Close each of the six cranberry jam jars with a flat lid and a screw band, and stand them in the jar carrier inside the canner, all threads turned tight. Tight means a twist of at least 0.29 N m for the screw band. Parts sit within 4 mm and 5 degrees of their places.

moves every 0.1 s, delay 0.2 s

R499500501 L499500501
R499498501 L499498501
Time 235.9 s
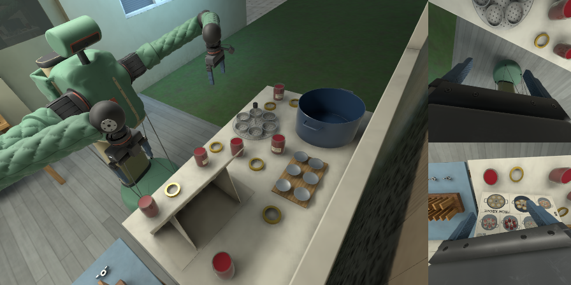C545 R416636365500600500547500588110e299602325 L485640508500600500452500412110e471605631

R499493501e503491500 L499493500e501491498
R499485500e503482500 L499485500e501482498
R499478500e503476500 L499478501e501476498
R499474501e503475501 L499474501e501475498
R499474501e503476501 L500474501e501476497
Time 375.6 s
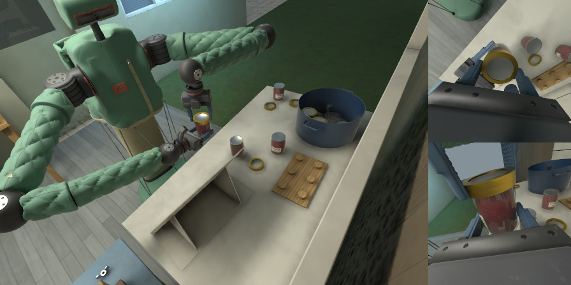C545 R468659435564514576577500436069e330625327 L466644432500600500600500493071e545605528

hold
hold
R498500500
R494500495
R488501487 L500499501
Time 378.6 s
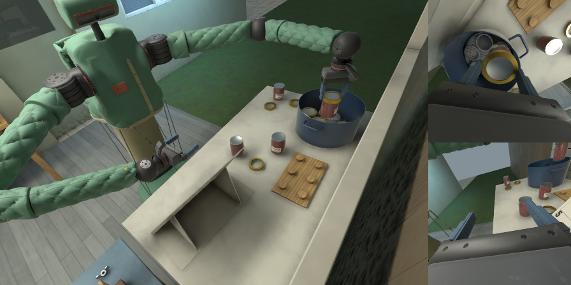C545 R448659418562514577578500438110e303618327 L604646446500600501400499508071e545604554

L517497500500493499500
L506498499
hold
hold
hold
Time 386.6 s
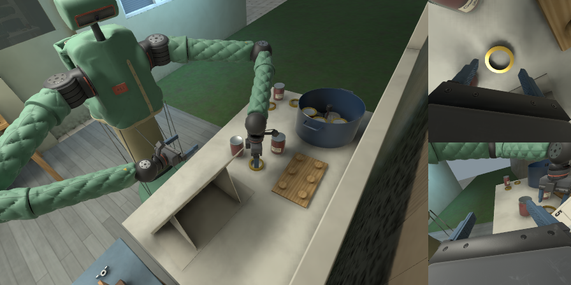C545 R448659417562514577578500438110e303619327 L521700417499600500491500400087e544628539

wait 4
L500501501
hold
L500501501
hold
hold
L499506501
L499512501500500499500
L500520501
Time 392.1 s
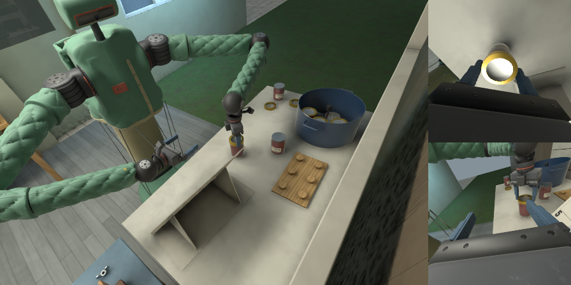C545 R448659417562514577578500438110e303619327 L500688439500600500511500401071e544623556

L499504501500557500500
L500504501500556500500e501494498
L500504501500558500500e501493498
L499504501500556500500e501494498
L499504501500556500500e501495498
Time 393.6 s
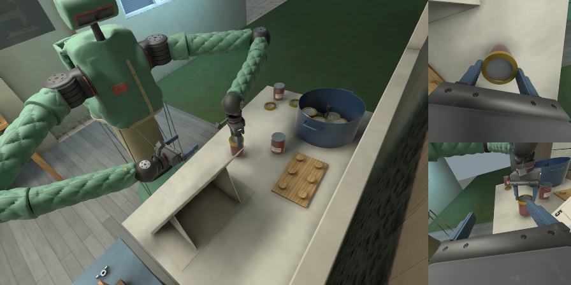C545 R448659417562514577578500438110e303619327 L500688439500600500469500595071e544617555

L500490501500493500500
L499480500500479500500
L498474501500464500500
L498473501500453500500e500490498
R500500501 L498474501500448500500e501488500
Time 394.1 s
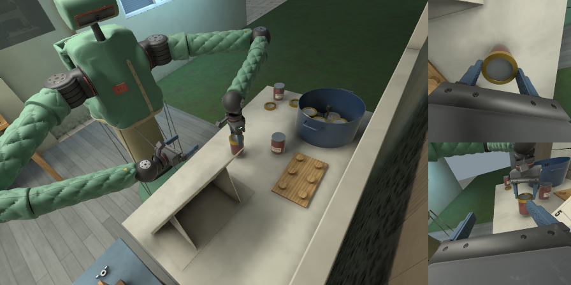C545 R448659417562514577578500438110e303619327 L501685439500600500459500591071e545616555

R505501502 L498476501500447500500e500491498
R513501504 L498478501500447500500e500492498
R526500508 L499479501500445500500e500492498
R539502511 L499480502500445500500e500493499
R550501514 L498481502500445500500e500492498
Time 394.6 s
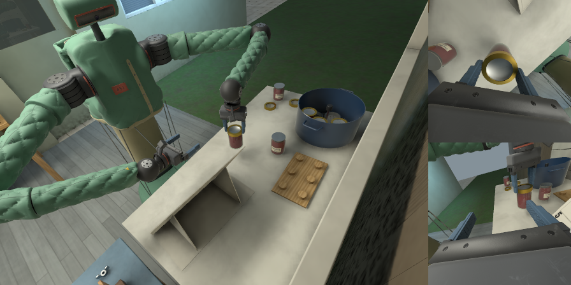C545 R449659418562514577578500438110e306619326 L500673439500600500405500531071e545612556

R556501515 L498481502500445500500e500493499
R558500516 L498480501500446500500e500493498
R556500518 L498480501500447500500e501491500
R551501524 L497480501500446500500e500491499
R544501530 L497478501500446500500e500492498
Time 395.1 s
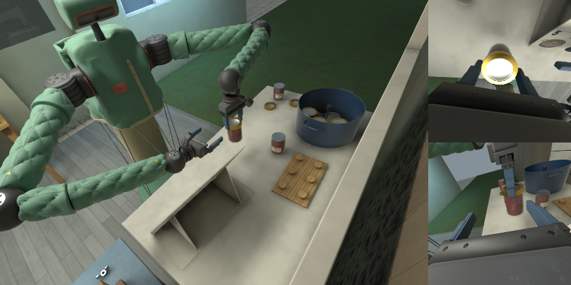C545 R477659426561514578578500438110e335622327 L499661439499600500430500428071e545608556

R533500530 L497477501499447499500e500488499
R524500527500501500482 L497477501500448499500e500487497
R514499518 L497478501500456500500e500488498
R508500511 L497480501500465500500
L497485501500476500500
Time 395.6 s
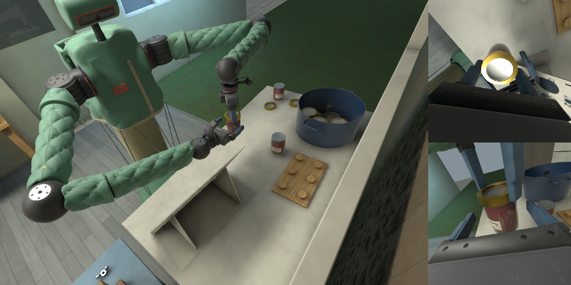C545 R498659441561514578578501438110e360625333 L499650440500600500521500402071e545603557

R500500502 L498489500500485500500
L498494500500493500500
hold
hold
R498501500 L499499500
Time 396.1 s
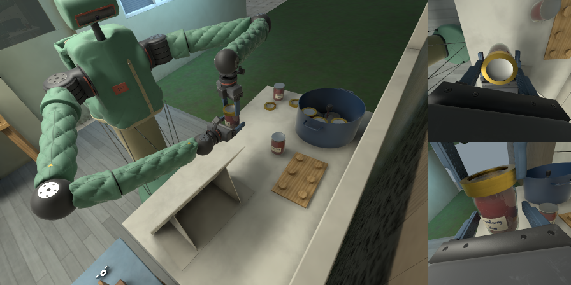C545 R501659444562514577578500437092e364626334 L498643440499600500558500419071e545600557

hold
hold
L498499500
hold
L498499500
L498499500
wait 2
R499500500500500499472
hold
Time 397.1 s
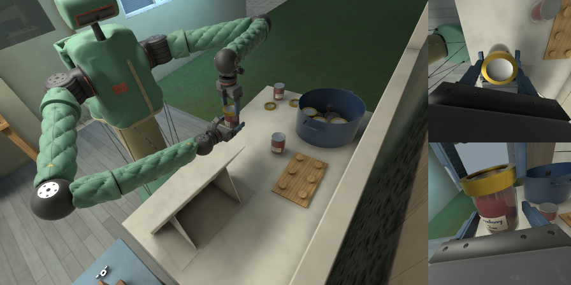C545 R500659444562514577578500437092e364626334 L498643440499600500559500419071e545600556

hold
hold
hold
hold
R498500501500500500494 L499499500500512499500
L499499500500535499500
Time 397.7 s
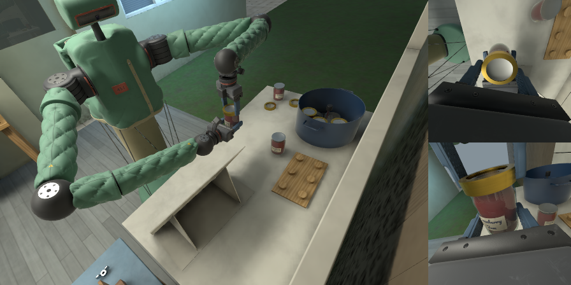C545 R501659444562514577578500437068e363626334 L498643440499600500559500419071e545600556

L499499500500551499500e501501499
L499500500499557499500
L499500500499555499500e500501499
L499500500500557499500
L499499499500557499500e500499496
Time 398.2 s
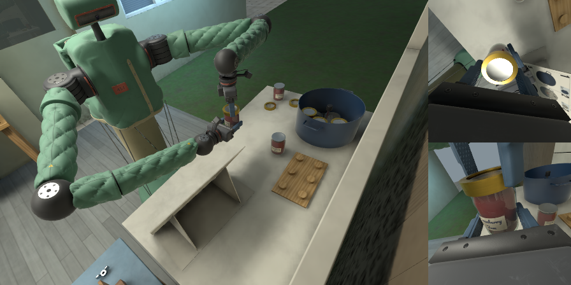C545 R501659444562514577578500437068e363626334 L498643440500600500499500400071e545602556

L499499499500556500500
L499499500499555500500
L499499500499556499500e500503497
L499499500500557499500
L498500500500556499500e500500496
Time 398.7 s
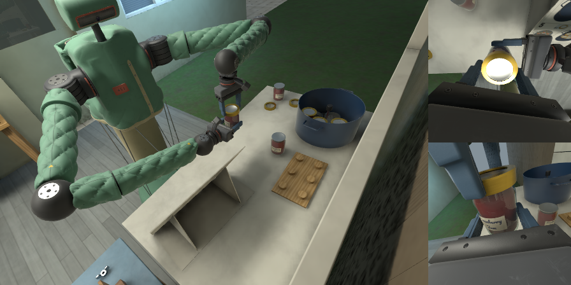C545 R501659444562514577578501437068e364626334 L498644440499600500413499451071e545603556

L499501500500557500500
L499499500500556500500e500500497
L499499500500557499500
L499499500500556499500
L499499500500556499500e500500496
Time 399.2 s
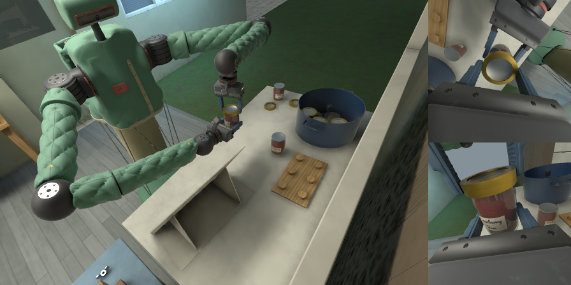C545 R501659444562514577578501437068e363626334 L498644440499600500414499551071e545605556

L499500500500556499500
L499500500500556499500e500500496
L499500500500556500500
L499499500500557500500e501501498
L499499500500557499500
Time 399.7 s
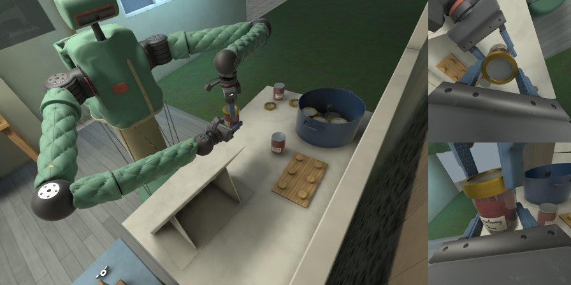C545 R501659444562513577578500437068e363627334 L498644440500600500490500600071e545606555

L499499500500556499500e501499497
R498501500 L499500500500557499500
R498500500499499500507 L499499500500545499500
R498500501 L498499500500526500500
R498500501500497500504
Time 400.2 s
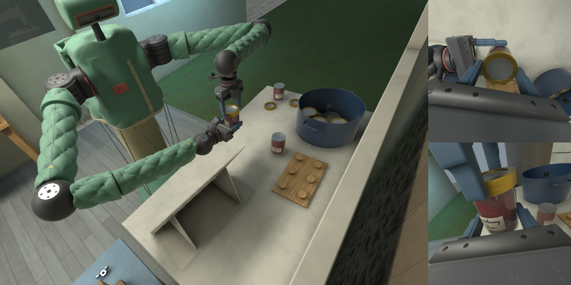C545 R501659444564514576576500435068e363627334 L498644440500600500585500552072e545607555

hold
hold
hold
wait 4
R499499501
hold
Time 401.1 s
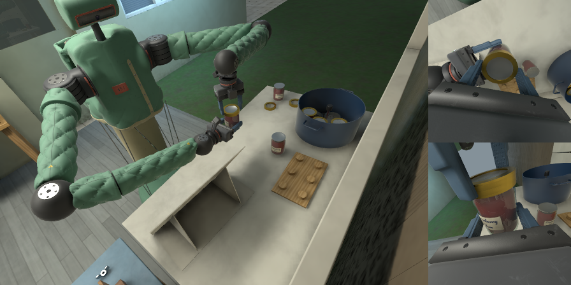C545 R501659444563514576577500436068e363627334 L498644440500600500594500533071e545608555

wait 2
R498500500500498500540
R498500500500498500540
R498500501500498500540
R498499501500499500540
R498499501500499500540
R499499500500498500540
R499501500500499500521
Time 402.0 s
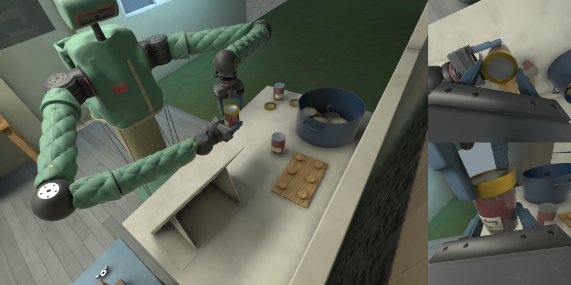C545 R501659444563514576577500436068e363627334 L498644440500600500594500533071e545608555

hold
R495500497
R491500491
R482500481 L502499501500498500500
R472500471 L509499502500494500500
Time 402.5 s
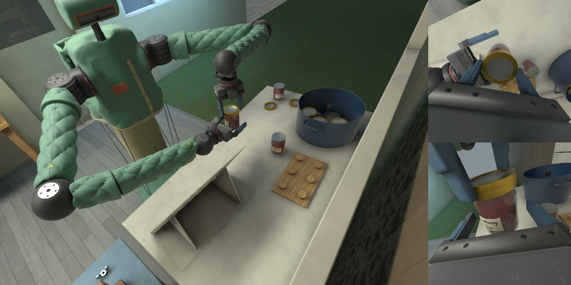C545 R501659444562514577578500437110e363626334 L498644440500600500595500532071e545608555

R465500467 L523499504500487500500
R463500473e460489491 L539499505500478500500e499496519
R469500482e469490494 L552500507500468500500e498496522
R479499490 L560500508500458499500e497498521
R487501495 L564500508500450499500e498497519
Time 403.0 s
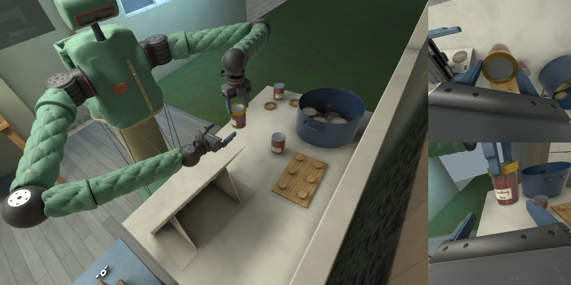C545 R486659429562514577578500437110e345623329 L508644442500600500587500550071e544607561

R494500499 L562499508500448500500
L560499508500446500500
L558499507500444499500
L553499507500446499500e500497502
L553498507500444500500e500496501
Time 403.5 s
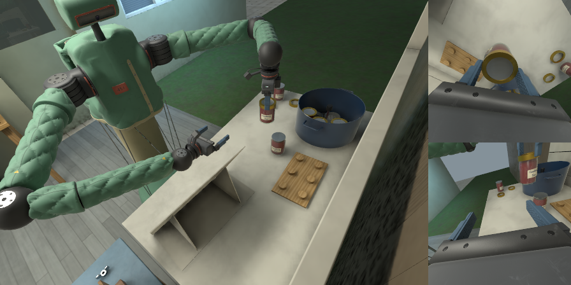C545 R481659426562514577578500437110e338622327 L541645447499600500515500599071e542607572

L552498507500445500500e501497497
L550499506500446499500e501499494
L550499506500446499500e502499492
L552499506500445500500e502499489
L552499506500446500500e503499486
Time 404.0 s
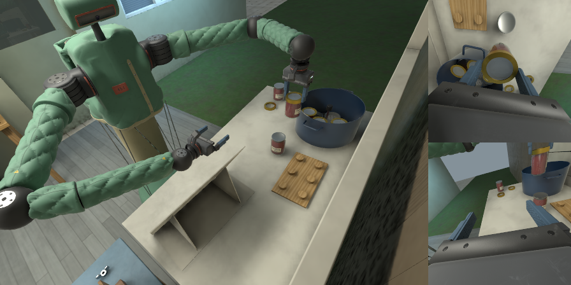C545 R481659426562514577578500437110e338622327 L570645452499600500424500565071e542607573

L554499506500445499500e503499483
L556499506500446499500e504499480
L558499506500447499500e504498475
L562499508500447500500e504498470
L562499507500451500500e504497464
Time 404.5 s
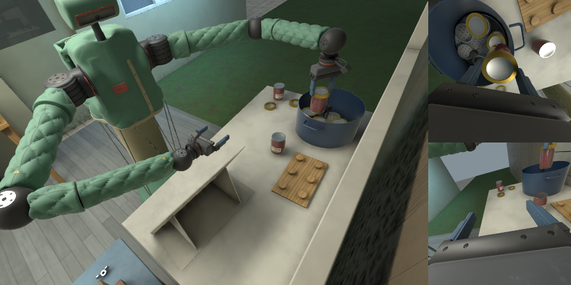C545 R481659426562514577578500437110e338622327 L600645456500600500404500470071e543606568

L557499507500459499500e503497464
L548498505500469499500e502496464
L534498503500480499500e502496467
L521498502500488499500
L510498501500494499500
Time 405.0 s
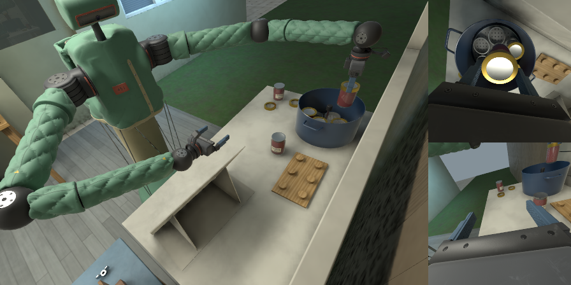C545 R481659426562514577578500437110e338622327 L629646461499600500452499412071e545605553

L503497500
hold
L498498499
hold
hold
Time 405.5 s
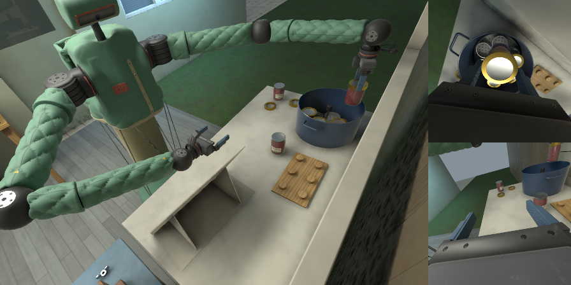C545 R481659426562514577578500437110e338622327 L638646462500600500467500406071e545605548

hold
L498497500
hold
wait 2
L498505500
L498513500
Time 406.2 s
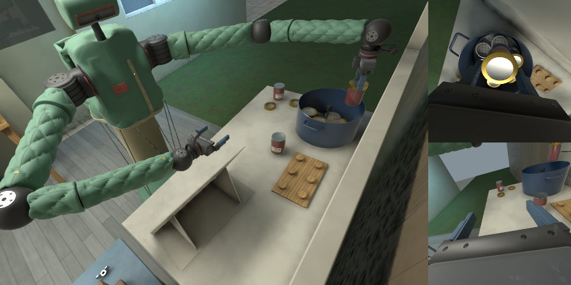C545 R481659426562514577578500437110e338622327 L638646462500600500467500406071e545605548

L498526500
L498538500
L498547501e501515494
L498547501
L498542501
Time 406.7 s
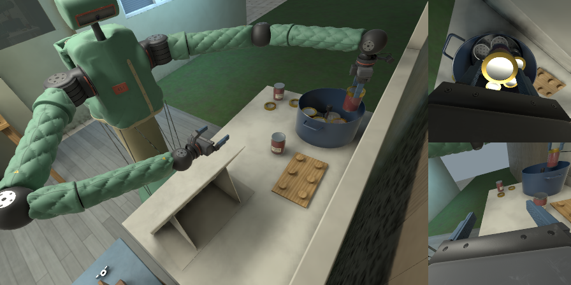C545 R480659426562514577578500437110e338622327 L638657462500600500467500406071e545610549

L498535500
L498522500
L498513500
L498504500
hold
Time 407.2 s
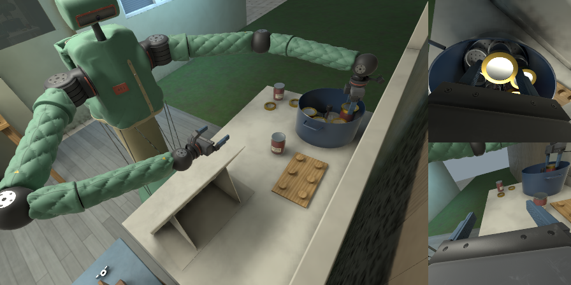C545 R481659426562514577578500437110e338622327 L637678462500600500467500406071e545618549

hold
L499498501
hold
hold
hold
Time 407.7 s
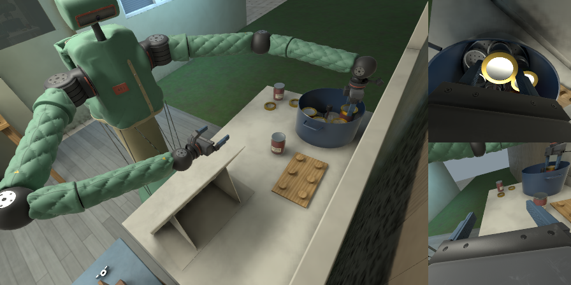C545 R481659426562514577578500437110e338622327 L637680462500600500467500406071e545618548

L499499500501500500500
L499501500
L498504500
L499507501
L499509501
L498510500
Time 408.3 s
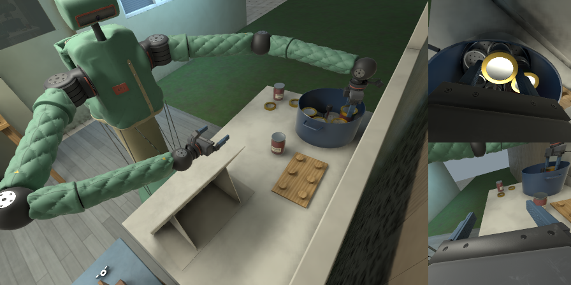C545 R481659426562514577578500437110e338622327 L637681462500600500467500406071e545619548

L498509500
L499507500
hold
hold
hold
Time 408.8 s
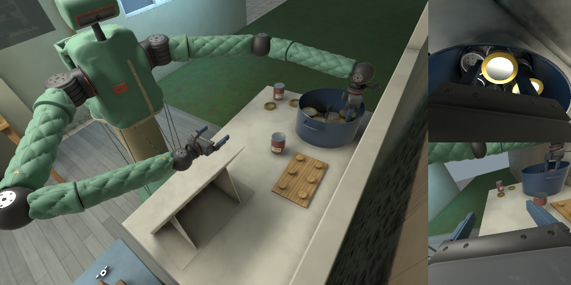C545 R480659426562514577578500437110e338622327 L638686462500600500467500406071e545621547

L498501500500500501510
L498501500500500500508
hold
hold
L499495501
L499489501e501493494
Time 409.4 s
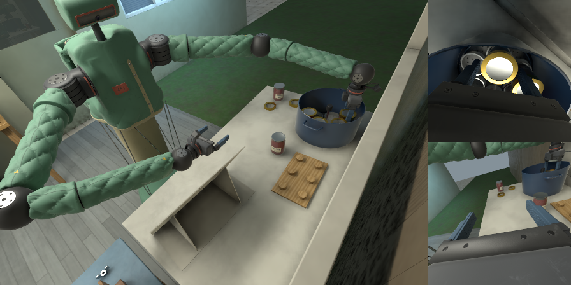C545 R481659426562514577578500437110e338622327 L638687462500600500467500406081e545622547

L498477500500500500508e501486496
L498463500
L497458503500499500500
L495461508500497500500
L489473518500493500500
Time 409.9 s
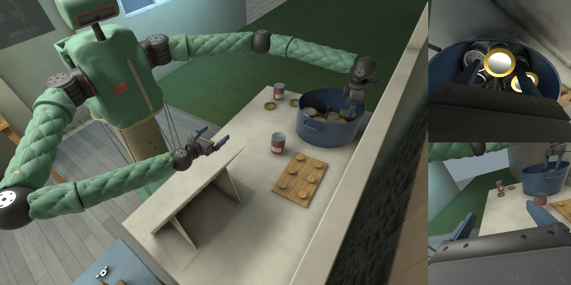C545 R481659426562514577578500437110e338622327 L637680462500600500467500406080e545617548

L481485531500490500500
L474494544500486500500
L470498552500483501500e490496560
L467500555500480501500e487495561
L466500557500477501500e483496562
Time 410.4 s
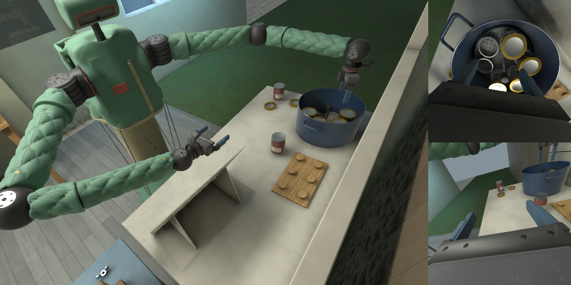C545 R481659426562514577578500437110e338622327 L630665474500600500481500402087e543613566

L466501557500475500500e481495559
L466501558500474500500e477494559
L468503554500476501500e476494553
L471506548500479501500
L475517540500480501500
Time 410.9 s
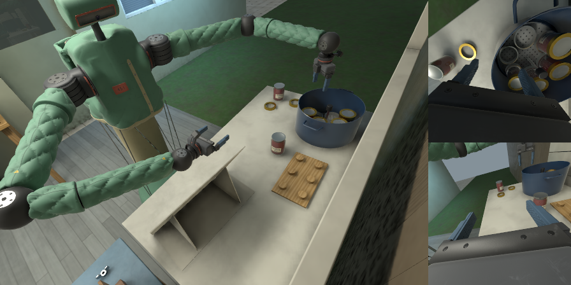C545 R480659426562514577578500437110e338622327 L614665500501600500518500402087e532610601

L480532532500480501500
L484546527500481501500
L486552525500482500500
L487550521500485500500
L491542514500489500500
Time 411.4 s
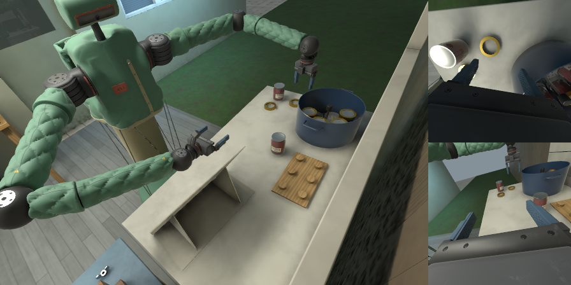C545 R480659426562514577578500437110e338622327 L600678523500600500557500418087e520609619

L494533508500493500500
L497522504500496500500
L498511501
hold
L499500500
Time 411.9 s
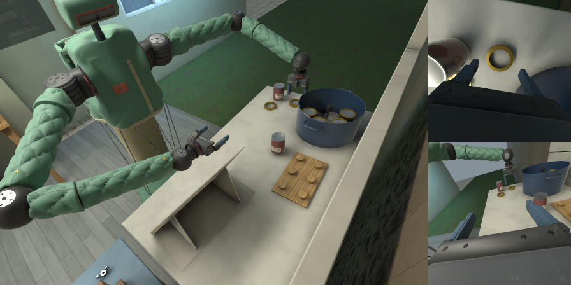C545 R481659426562514577578500437110e338622327 L596699530499600500571501430087e518609622

hold
hold
hold
L499505500
L499512500
L499520500
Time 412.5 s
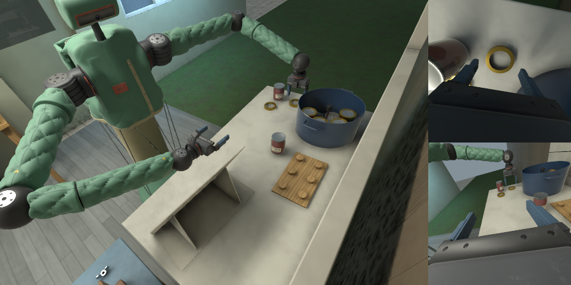C545 R481659426562514577578500437110e338622328 L596700530499600500572501430087e518610622

L499524500500500499500
L499520500
L499513500
L499505500
hold
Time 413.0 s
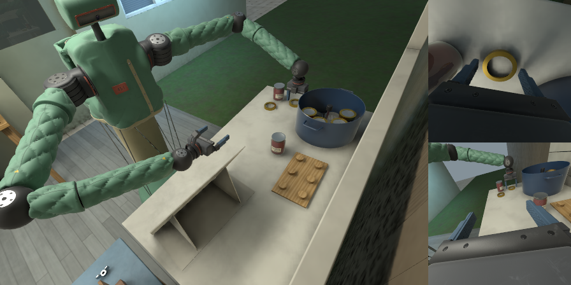C545 R481659426562514577578500437110e338622328 L596709530500600500572500430087e520611620

hold
L499500501500500500474
hold
hold
hold
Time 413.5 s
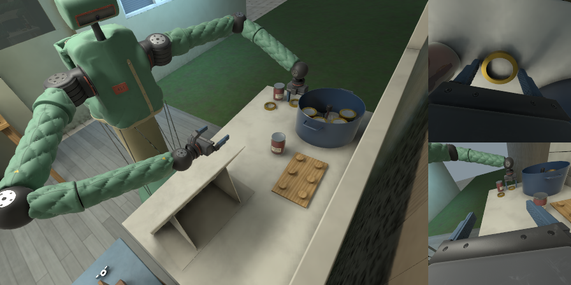C545 R481659426562514577578500437110e338622327 L596711530500600500572500430073e520612620

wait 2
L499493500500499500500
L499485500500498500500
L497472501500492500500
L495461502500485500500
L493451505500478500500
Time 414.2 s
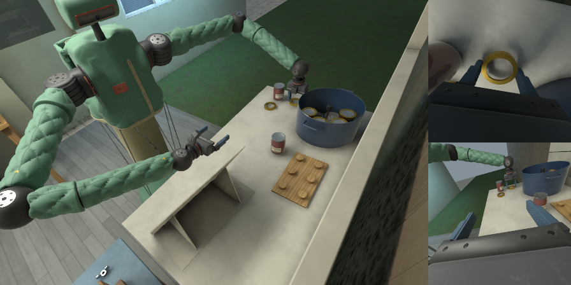C545 R481659426562514577578500437110e338622327 L596708530500600500573500431071e520611621

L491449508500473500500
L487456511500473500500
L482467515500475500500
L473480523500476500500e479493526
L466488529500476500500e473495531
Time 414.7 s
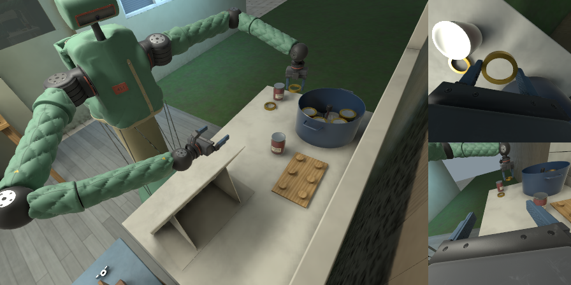C545 R480659426562514577578500437110e338622328 L592684533500600500594500465072e513606629

L467493528500479500500e474495527
L472495523500484501500e477492523
L480498516500491501500
L488498510500496500500
L494499505500498500500
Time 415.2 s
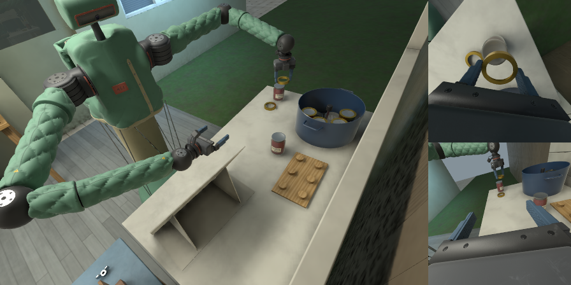C545 R480659426562514577578500437110e338622328 L577678546501600500600499504071e500602642

hold
hold
hold
L499500500
hold
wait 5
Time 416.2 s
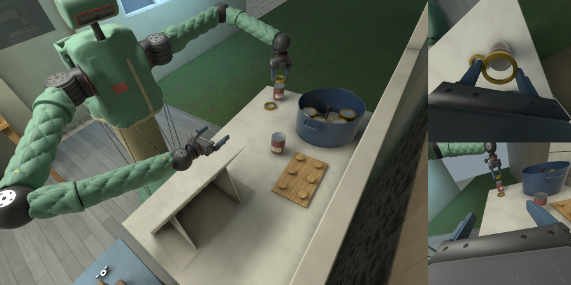C545 R481659426562514577578500437110e338622328 L574677548500600500600500509071e497601645

L499504500
L499509500
L500515500
L500518501
L499516501
L499511500
L499508500
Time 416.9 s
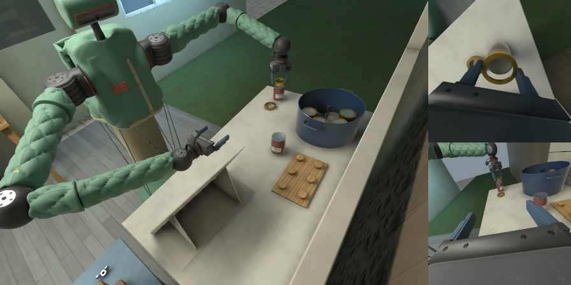C545 R481659426562514577578500437110e338622328 L575683548500600500600500509071e498601644

L499508500500504500500
L499507501500523500500
L499505501500544500500
L498504501500555500500e502502498
L498504501500556500500e501504499
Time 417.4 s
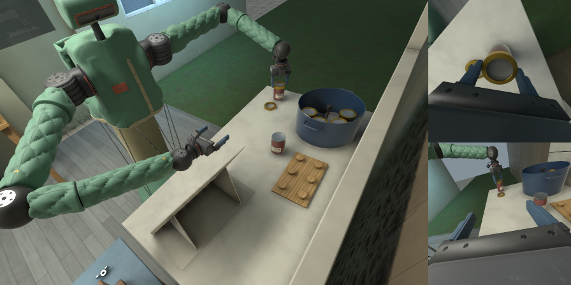C545 R480659426562514577578500437110e338622328 L575688548500600500600500495071e499601643

L499504501500557500500e501502499
L499504501500557500500e502500498
L498504500500557500500e502500498
L498504500500557499500e501501499
L498504501500556500500e501501499
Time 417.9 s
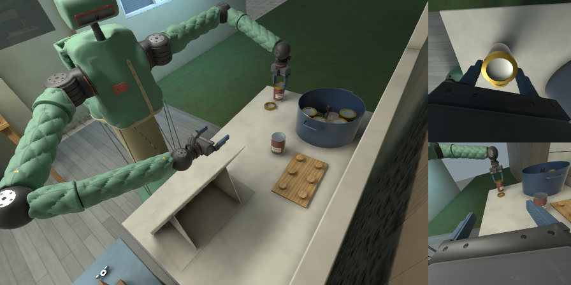C545 R480659426562514577578500437110e338622328 L575688548500600500549500413071e499601643

L498504501500558500500e501501499
L498504501500558500500
L499504501500557500500
L498504501500556500500
L498504501500556500500
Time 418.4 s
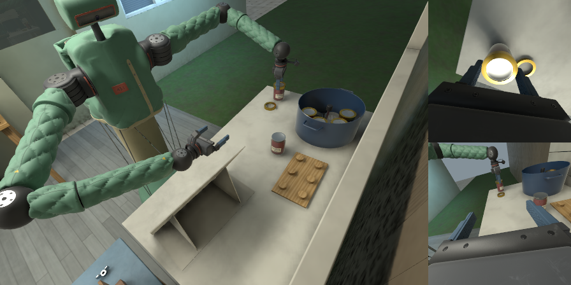C545 R480659426562514577578500437110e338622328 L575688548500600500448500414071e499601643

L498504501500556500500e502502498
L498504500501557500500e501504500
L499504500500550500500
L499504501500530500500
hold
